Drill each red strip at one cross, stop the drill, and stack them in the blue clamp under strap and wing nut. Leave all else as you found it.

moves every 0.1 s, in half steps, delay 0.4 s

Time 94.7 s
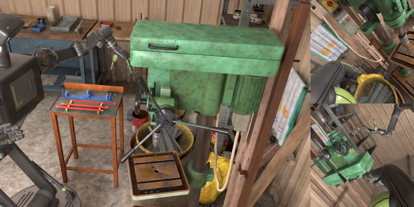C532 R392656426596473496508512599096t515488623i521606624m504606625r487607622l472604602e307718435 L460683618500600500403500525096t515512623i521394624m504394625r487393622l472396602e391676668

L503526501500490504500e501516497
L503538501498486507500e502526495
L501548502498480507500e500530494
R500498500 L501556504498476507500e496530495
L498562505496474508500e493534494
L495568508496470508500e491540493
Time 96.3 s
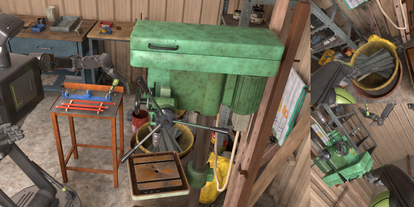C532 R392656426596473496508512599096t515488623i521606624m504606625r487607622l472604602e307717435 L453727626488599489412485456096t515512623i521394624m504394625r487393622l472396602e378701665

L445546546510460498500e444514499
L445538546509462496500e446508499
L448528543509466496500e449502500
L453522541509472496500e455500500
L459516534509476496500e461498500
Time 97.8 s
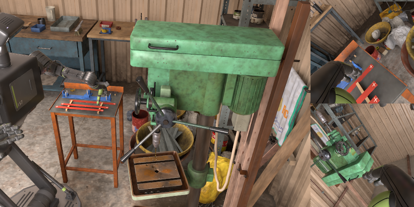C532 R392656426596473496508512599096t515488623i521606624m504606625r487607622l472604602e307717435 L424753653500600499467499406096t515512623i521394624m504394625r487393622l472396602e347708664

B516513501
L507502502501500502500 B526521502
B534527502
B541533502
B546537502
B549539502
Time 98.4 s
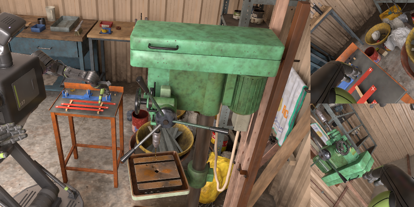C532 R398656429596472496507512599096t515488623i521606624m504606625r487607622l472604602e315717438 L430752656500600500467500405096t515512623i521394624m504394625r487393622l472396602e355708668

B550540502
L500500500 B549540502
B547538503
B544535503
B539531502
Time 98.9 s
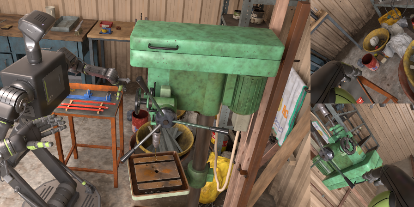C532 R427656442596473497507512599096t515488623i521606624m504606625r487607622l472604602e338717449 L456753669500600500468500405096t515512623i521394624m504394625r487393622l472396602e377708678

B532525501
B523518501
B515512501
hold
hold
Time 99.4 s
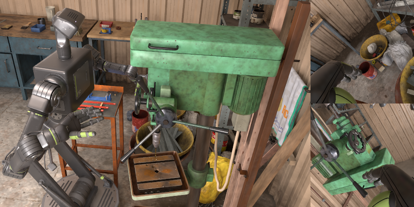C532 R456656456596473498506513599096t515488623i521606624m504606625r487607622l472604602e368717463 L484753683499600500469499405096t515512623i521394624m504394625r487393622l472396602e405708692

hold
hold
hold
hold
hold
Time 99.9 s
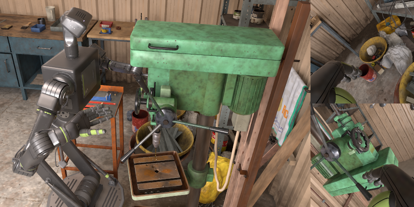C532 R462656459596472498506512599096t515488623i521606624m504606625r487607622l472604602e377718466 L489753686500600500469500405096t515512623i521394624m504394625r487393622l472396602e413708696

hold
hold
hold
Li499500500m500507500r500502500
Li497500500m500533494r500520501l501508504
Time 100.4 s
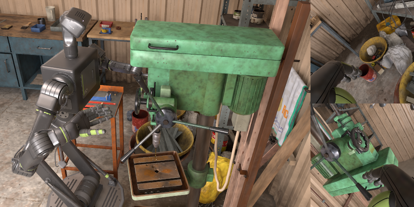C532 R462656459596473498506512599096t515488623i521606624m504606625r487607622l472604602e376717466 L489753686500600500469500405096t515512623i521394624m504394625r487393622l472396602e413708696

Li495500500m501555473r501551487l503537506
Li495500500m502550457r502562457l507561486
Lm502526461r502541448l506552460
Lm501508479l504525456
Lm500502493l500504471
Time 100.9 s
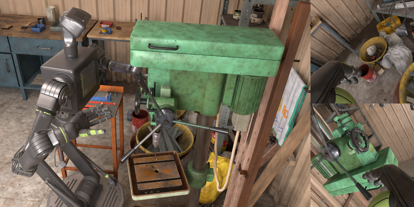C532 R462656459596473498506512599096t515488623i521606624m504606625r487607622l472604602e376717466 L489753686500600500469500405091t515512623i519394624m504417622r487407623l472401605e413708696

Lm500500495l500500492
Lm500500496r500500498l501500498
Lr500500498l501500498
Ll501500498
L507502495497500499500r500500498l500500499
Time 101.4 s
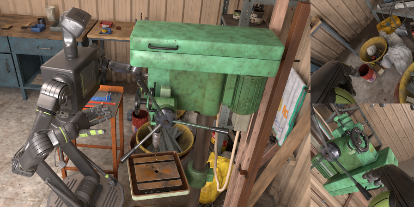C532 R462656459596473498506512599096t515488623i521606624m504606625r487607622l472604602e376717466 L489753686500600500469500405072t515512623i515395624m506457577r490460569l478462562e413708696

L522506485492502495500l500499499
L541512472484506491500
L561518458477508485500
L578520445471510481500e532530482
L591518436467514476500e538532477
L599512427465514475500e543536471
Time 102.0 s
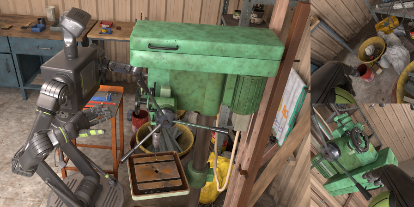C532 R462656459596473498506512599096t515488623i521606624m504606625r487607622l472604602e376717466 L491753684501600497468498405072t515512623i515395624m506457574r490460566l479461560e414709695

L598502420467514474500e548538467
L598490419471516473500e549536465
L596484419471516473500e549534460
L593478418472514472500e550530458
L588466416474514471500
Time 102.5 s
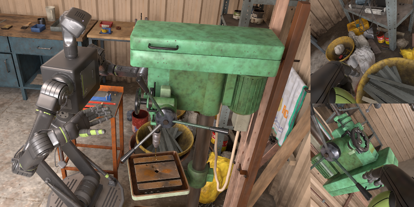C532 R462656459596473498506512599096t515488623i521606624m504606625r487607622l472604602e376717466 L513758667517594469457479412072t515512623i515395624m506457574r490460566l479461559e423717690

L583456413477516472500
L581448414479514472500
L577444416479514472500
L575442416479514472500
L569436416481514473500
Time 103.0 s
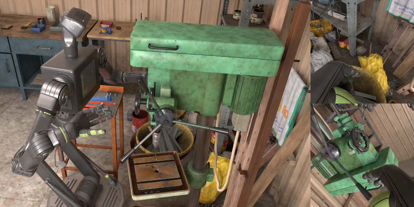C532 R462656459596473498506512599096t515488623i521606624m504606625r487607622l472604602e376717466 L541751641532574441437470428072t515512623i515395624m506457574r490460566l479461559e441727676

L561426417481512473500
L555418418483512472500e552496455
L551416419483512472500e552490457
L547418425484510474500
L539426434487508477500
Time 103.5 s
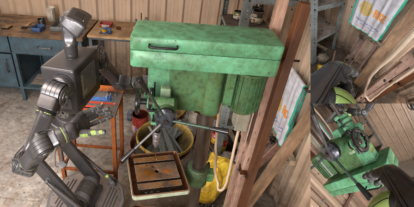C532 R462656459596473498506512599096t515488623i521606624m504606625r487607622l472604602e376717466 L560736619539554425423475442072t515512623i515395624m506457574r490460566l479461559e453729665

L534440447491508482500
L524456461493506486500
L513472478495504491500
L504486492
hold
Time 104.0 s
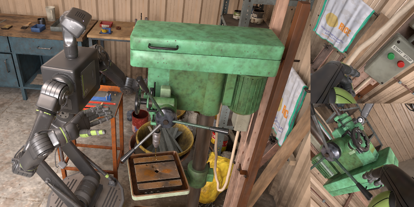C532 R462656458596473498506512599096t515488623i521606624m504606625r487607622l472604602e376717466 L573714597541532415413487453072t515512623i515395624m506457574r490460566l479461559e467727652

hold
hold
hold
hold
L498498505
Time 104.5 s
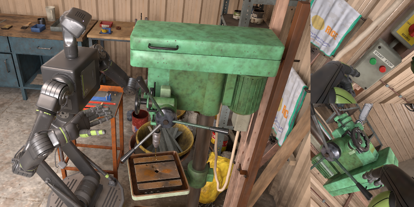C532 R462656458596473498506512599096t515488623i521606624m504606625r487607622l472604602e376717466 L577707590540526412410491457072t515512623i515395624m506457574r490460566l479461559e471725648

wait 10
L514496493
L534494483
L553494471
L563492468
L559492469
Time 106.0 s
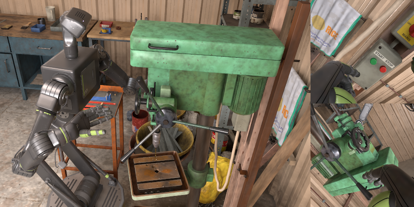C532 R462656458596473498506512599096t515488623i521606624m504606625r487607622l472604602e376717466 L577707591540526412410491457072t515512623i515395624m506457574r490460566l479461559e471725648

L548494475
L535494485
L523494493
L518496497
L519498499
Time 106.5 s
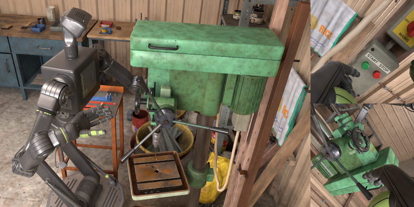C532 R462656458596473498506512599096t515488623i521606624m504606625r487607622l472604602e376717466 L591706583539526412410491457072t515512623i515395624m506457574r490460566l479461559e481717639

L519498499
L518496502
L518498502
L517498500i501497499
L512500498i502495498
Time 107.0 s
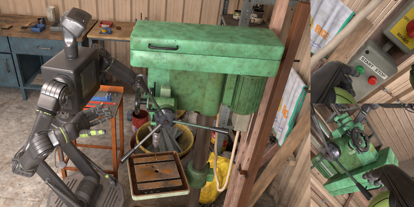C532 R462656458596473498506512599096t515488623i521606624m504606625r487607622l472604602e376717466 L598706580539526412410491457072t515512623i515395624m506457574r490460566l479461559e487711634

L503500497i502492498
L482500498i502490497
L460500502i503489497
L440500516i503490496e459552539
L423500529i500497499e448558549
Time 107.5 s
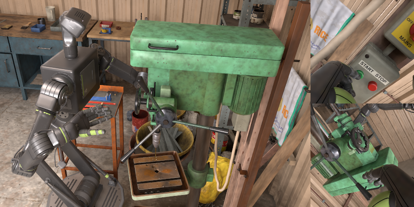C532 R462656459596473498506512599096t515488623i521606624m504606625r487607622l472604602e376717466 L603705580540526412411491456068t515512623i514401625m506457574r490460566l479461559e490706632

L415502540i499501500e441556554
L421502545e443544553
L437504538
L457504527
L478500515
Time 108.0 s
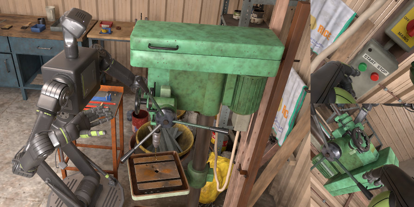C532 R462656458596473498506512599096t515488623i521606624m504606625r487607622l472604602e376718466 L591706582540527412410491456072t515512623i517393623m506457574r490460566l479461559e481717639

hold
hold
hold
hold
hold
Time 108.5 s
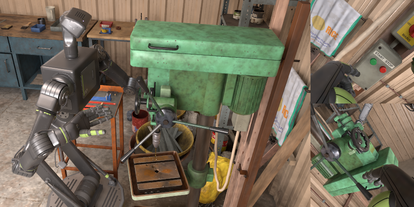C532 R462656458596473498506512599096t515488623i521606624m504606625r487607622l472604602e376717466 L577707591540526412410491457072t515512623i516394623m506457574r490460566l479461559e471725648

hold
hold
hold
hold
hold
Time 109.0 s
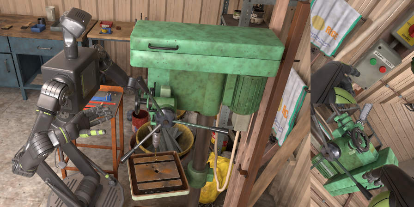C532 R462656458596473498506512599096t515488623i521606624m504606625r487607622l472604602e376717466 L577707591540526412410491457072t515512623i516394623m506457574r490460566l479461559e471725649

hold
hold
hold
hold
hold
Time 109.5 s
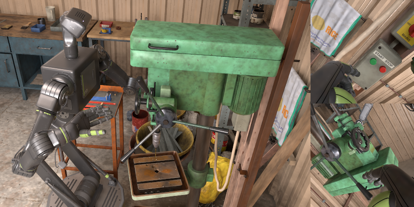C532 R462656458596473498506512599096t515488623i521606624m504606625r487607622l472604602e376717466 L577707591540526412410491457072t515512623i516394623m506457574r490460566l479461559e471725649

hold
hold
hold
hold
hold
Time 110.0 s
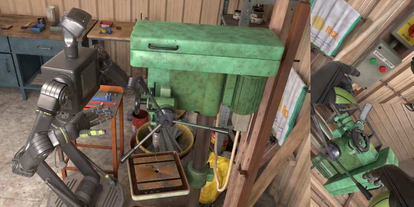C532 R462656458596473498506512599096t515488623i521606624m504606625r487607622l472604602e376717466 L577707591540526412410491457072t515512623i516394623m506457574r490460566l479461559e471725649

hold
hold
hold
hold
hold
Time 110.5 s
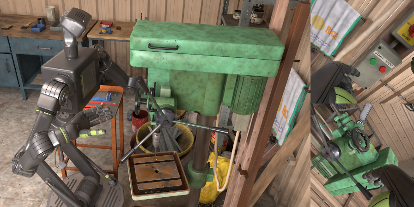C532 R462656458596473498506512599096t515488623i521606624m504606625r487607622l472604602e376717466 L577707591540526412410491457072t515512623i516394623m506457574r490460566l479461559e471725649

hold
hold
hold
hold
hold
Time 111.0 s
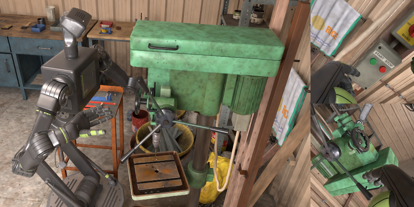C532 R462656458596473498506512599096t515488623i521606624m504606625r487607622l472604602e376717466 L577707591540526412410491457072t515512623i516394623m506457574r490460566l479461559e471725649

hold
hold
L487506518507500502500t500495501i499510502
L474514533515502505500t500488501i499519497
L461520551523502511500t500487501i500517496
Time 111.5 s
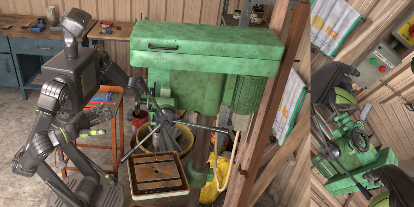C532 R462656458596473498506512599096t515488623i521606624m504606625r487607622l472604602e376717466 L577707591540526412410491457072t515512623i516394623m506457574r490460566l479461559e471725649

L451528563531504514500t500489498i500514486
L439536576536504516500t500490492i501512486
L431542584539504519500t500487484i501510489
L427544585537502525500t501490485i502510496e459468584
L425544586535498525500t501489490i501506499
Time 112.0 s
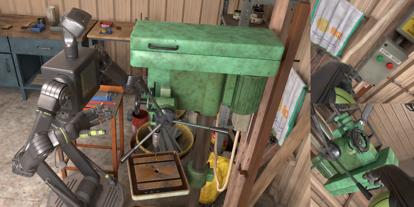C532 R462656458596473498506512599096t515488623i521606624m504606625r487607622l472604602e376717466 L572711597538537415410492457052t515501624i515412622m506457574r490460566l479461559e468724655

L425546584533496524500t501489496i501505500
L424546582531496527500t500496500
L423538584531494527500t500495498i501509497m500500498r500499498l500500499
L419530586529492526500t500499499i500501500m501500500r500499500l500500501
L415526587527490526500t501497500m500500501l500500501
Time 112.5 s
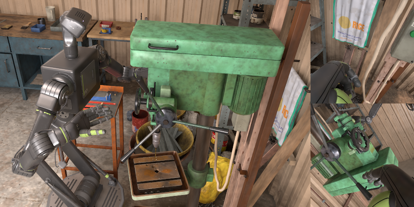C532 R462656459596473498506512599096t515488623i521606624m504606625r487607622l472604602e377717466 L552725622525573436412490454023t517482607i517430608m506457574r490460566l479461559e455716680

L414522585527488526500t500496499i500502499m500499500r500500499l501500500
L414520585527488526500t500499500i499499500m499500500r500501500
L414518584524488525500i500498501
L413510582524486525500t500501501m500500501r500500501
L408500579526482524500l500500501
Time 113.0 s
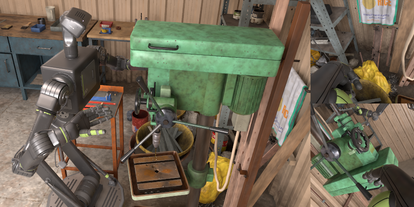C532 R462656459596473498506512599096t515488623i521606624m504606625r487607622l472604602e377717466 L532735644511590458418484445015t517476606i517433607m506457574r490459566l478461560e444707693

L405490576526480524500
L401484573524480523500
L403480572524480523500
L404480570524480523500
L416482561520482520500e447496496
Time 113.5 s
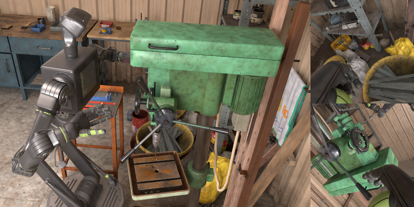C532 R462656459596473498506512599096t515488623i521606624m504606625r487607622l472604602e376717466 L507739668494598481430482431015t517474606i517432608m506456574r490460566l479461559e429697702

L429486554517484517500e454494496
L447490541513488512500e464496496
L466494528510492509500e478496498
L484496515
L495498504501498502500
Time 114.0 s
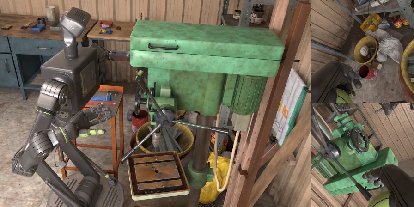C532 R462656459596472498506512599096t515488623i521606624m504606625r487607622l472604602e376717466 L482734688476597500446487417015t517474607i517432608m506456574r490460566l479461560e413698701

hold
hold
hold
hold
L504500499
